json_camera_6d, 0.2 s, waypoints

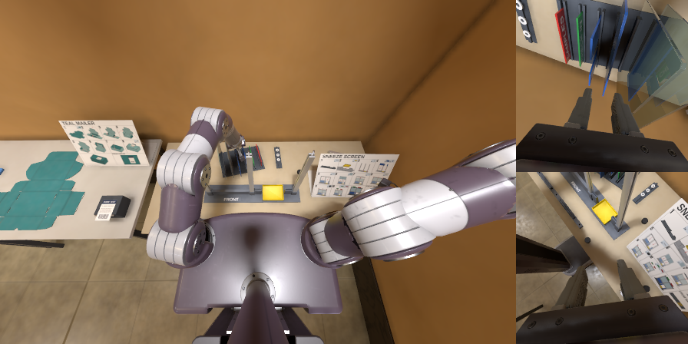R 380 121 645, -43 19 88, 45 -80 40, 50. L -121 -153 975, -7 -4 100, -98 21 -6, 34. Base. Head 0 62. Camera 1772, 0 -47 -88
{"right": {"position": [0.380, 0.121, 0.645], "rotation": [-0.779, -0.570, -0.262, 0.452, -0.800, 0.395], "gripper": 0.050}, "left": {"position": [-0.121, -0.153, 0.975], "rotation": [0.211, 0.976, 0.056, -0.975, 0.214, -0.060], "gripper": 0.034}, "base": [0.000, 0.000, 0.000], "head": [-0.001, 1.081]}

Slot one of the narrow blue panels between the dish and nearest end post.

{"right": {"position": [0.380, 0.122, 0.644], "rotation": [-0.779, -0.570, -0.262, 0.452, -0.800, 0.394], "gripper": 0.050}, "left": {"position": [-0.122, -0.153, 0.974], "rotation": [0.211, 0.976, 0.057, -0.975, 0.214, -0.059], "gripper": 0.034}, "base": [0.030, -0.001, 0.002], "head": [0.001, 1.079]}
